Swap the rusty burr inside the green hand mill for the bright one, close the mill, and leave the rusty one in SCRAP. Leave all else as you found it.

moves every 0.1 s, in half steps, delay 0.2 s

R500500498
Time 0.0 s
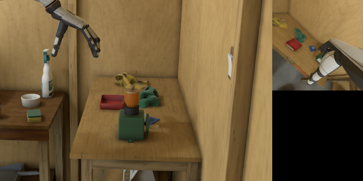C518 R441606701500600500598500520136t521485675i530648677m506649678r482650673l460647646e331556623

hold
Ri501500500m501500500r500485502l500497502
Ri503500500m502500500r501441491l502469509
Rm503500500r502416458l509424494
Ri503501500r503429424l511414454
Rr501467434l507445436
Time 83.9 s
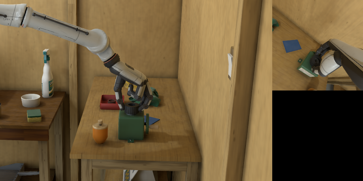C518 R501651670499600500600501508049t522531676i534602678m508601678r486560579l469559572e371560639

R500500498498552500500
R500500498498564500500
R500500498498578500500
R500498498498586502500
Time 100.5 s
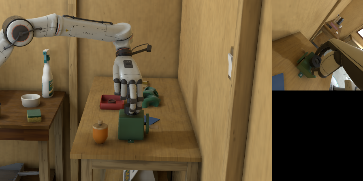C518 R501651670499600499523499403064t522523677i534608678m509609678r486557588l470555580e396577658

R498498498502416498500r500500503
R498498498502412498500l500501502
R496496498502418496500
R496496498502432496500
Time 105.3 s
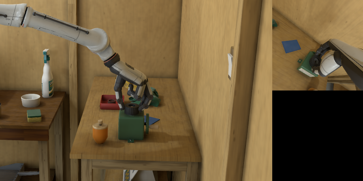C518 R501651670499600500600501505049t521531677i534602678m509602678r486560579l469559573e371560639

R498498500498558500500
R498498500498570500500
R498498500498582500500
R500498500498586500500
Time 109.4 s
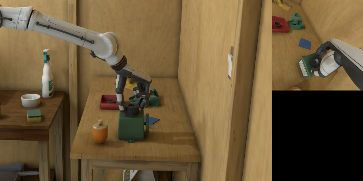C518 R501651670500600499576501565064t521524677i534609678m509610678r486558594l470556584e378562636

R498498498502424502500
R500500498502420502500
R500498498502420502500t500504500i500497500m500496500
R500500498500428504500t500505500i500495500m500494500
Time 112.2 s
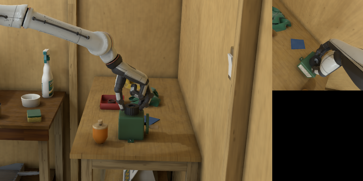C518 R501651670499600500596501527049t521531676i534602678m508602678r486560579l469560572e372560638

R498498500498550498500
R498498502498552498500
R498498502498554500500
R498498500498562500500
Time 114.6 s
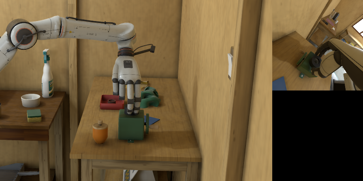C518 R501651670499600500517500402064t521524676i533609678m508609678r486557588l469557581e398580659

R498498500502418498500r500500503
R496496498502414498500r500500503l501499501
R496496498502412498500
R496494498502418496500l501499501
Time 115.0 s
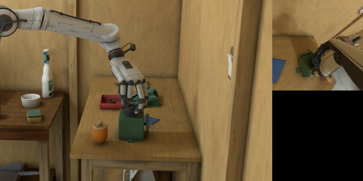C518 R501651671498600499570501428064t521524676i533609678m508609678r486557592l469557584e384567651

R498494498502434496500
R498496498502442498500
R498498498502444498500
R498496496504448498500
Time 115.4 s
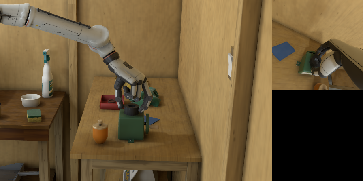C518 R501651671499600499596501472064t521524676i533609678m508609678r486557594l470555585e373561643

R498494496504454498500
R500496496502456498500
R500498496502456500500
R500498498502456500500
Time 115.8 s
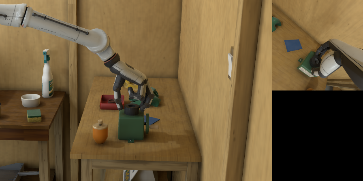C518 R501651671499600499599501516064t521524676i533609678m508609678r486557594l470555585e371560639

R498496498502454500500
R498496498502452500500
R500496498504452498500
R500498498504448500500
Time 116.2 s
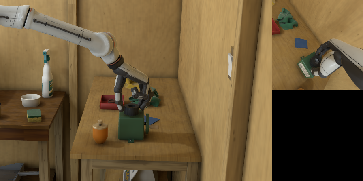C518 R501651670499600498589501545064t521524676i533609678m508609678r486557594l470555585e374561637

R498498498502440500500
R498498500502434502500m501499500
R498498498502426502500t500505500i500496500m501495500
R500498498502422502500
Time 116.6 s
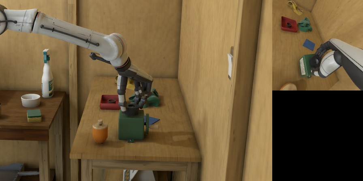C518 R501651670501600499559500581064t521524676i533609678m508609678r486557594l470555585e382564635

R500498498502430502500t500505500i500496500m500495500
R498498498502460502500t500504500i500496500m500495500
R498498500502488502500t500499500i500496500m500495500
R498498500i500496500m500499500
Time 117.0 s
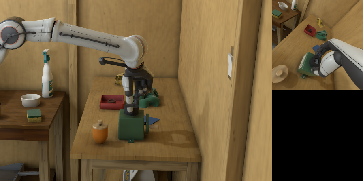C518 R501651670501600500510500599055t521528677i533604678m509604678r486557594l470555585e398574634

Rt501511498m500495498r500500499l500500499
Rt502530494i499490498m499488496r500500496l500500497
R498498498500510502500t504544487i498481495m499479492l501500496
R498498500500542500500t504544486i498479494m499478492r500500496l501501496
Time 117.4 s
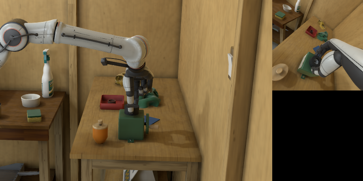C518 R501651670500600500508500600051t521529676i533602678m509602678r486557593l470555584e400576634

R498498500500570500500t504545486i498477494m499476492r500500496l501501496
R496498500500578498500r500500496l501501496
R496498500498574498500t505544485r500501496l500501497
R496498500498568498500t506545485r500501496l500501497
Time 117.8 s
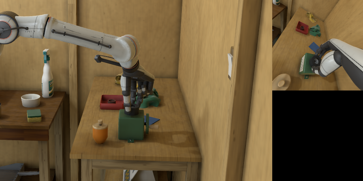C518 R501651670499600500537500593048t520531676i534601678m509601677r486557588l470556580e392570634

R498498500500558498500
R498498500500552496500r499501496l500501497
R496498500498550498500
R496498500498548500500
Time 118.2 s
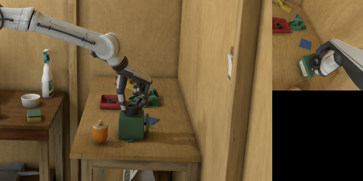C518 R501651670499600501581501559048t520531676i534600678m508601678r486558583l470558575e379563636

R498498500498546500500r500502498l500501498
R496498500498544498500
R496498500498544498500
R498498500498544500500
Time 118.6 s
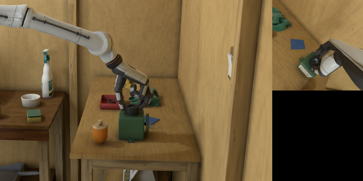C518 R501651670499600501596501526048t521531676i534601678m508601678r486559580l469559573e372560637

R498498500498548500500
R498498500498552500500
R498498500498554500500
R498498500498562500500
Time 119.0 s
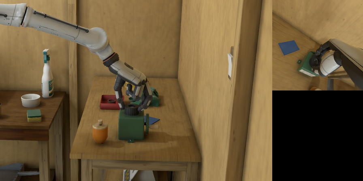C518 R501651670500600501600500491048t521532676i534601678m508601678r486560580l469559572e371560640

R498498500498576502500
R498498500498570502500
R498498498498540500500t511544485r499501499
hold
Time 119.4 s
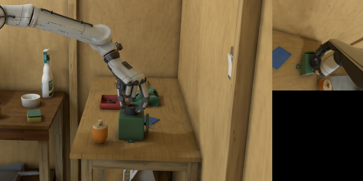C518 R501651671500600501583500445047t515532676i535600678m509601678r486560580l469559572e375562645

hold
R498498498500518502500t512545485i496478493r500501500
R498498498500534502500
R498498498500540500500
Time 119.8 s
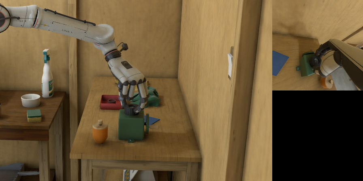C518 R501651671500600500576500435047t518532676i535600678m509601678r485561579l469559572e378564648

R496498498500542500500
R496498498500542502500t515545485m499476491
R496498496500542502500
R496498496500544502500
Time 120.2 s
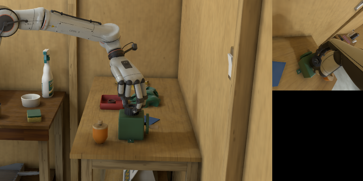C518 R501651671501600500555500417047t515532676i535600677m509602678r486561579l469559572e384568652

R494498496500542502500t519545485i495478494m498475491
R494498496500528502500
Rt523545485m498474491
R492498495502510500500
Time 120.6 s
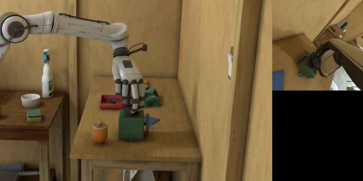C518 R501651671500600499534499406047t512532676i536599677m510603678r486561579l469559572e392574656

hold
R492498495500508502500
Rt520545484m497473490
hold
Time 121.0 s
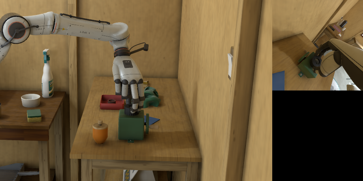C518 R502651671501600500531500405047t516532676i536598677m511603678r486561579l469559572e393574656

Rt516535490i496484496m498480493
Rt506512498i498495499m500493498
Rt500499500i500501500m501500500
Rt500499500i500501500m500501500
Rt500499500i500501500m500501500
Rt499499500i500501500m500502500
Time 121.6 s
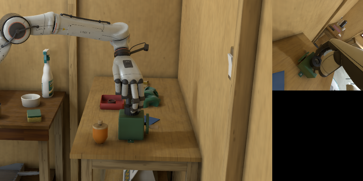C518 R501651671500600500530500405049t516531676i536599678m511604679r486561579l469559572e393575656

Rt500494500i499505500m500505500r500499502l500499502
Rt503491500i498510500m499507500
Rt504494500i498510500m498503499r500497508l501497507
Rt503499500i498504500m498500499r500498505l501498504
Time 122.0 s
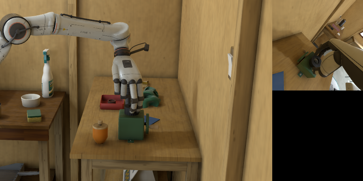C518 R501651670500600500528500404055t516528676i536603678m511606679r486561580l469559572e393575657

R498494498t502501500i499500500m499500499r500496506l501498508
R498482498500498500500r500497505
R498468498500496500500l501499505
R494462496500490500500r500500503
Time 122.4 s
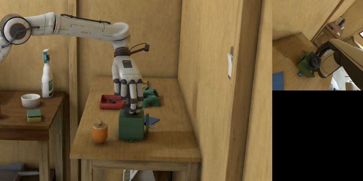C518 R501651670499600500528500404066t520523676i534611678m509610678r486557587l469556579e393575657

R489466491500484500500t500497500i500503500m500503500r500501502l501500502
R471476480500474500500t500494500i500506500m500506500r500501502
R456488467500464500500r500501502
R443498458502454498500
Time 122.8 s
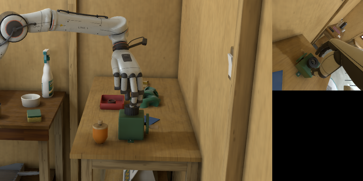C518 R500644670499600499535500406067t521522676i534611678m509611678r486556592l470555584e390572655

R437508456502446498500r500501501
R435514456500442500500
R437516458500444500500
R437520456500448500500
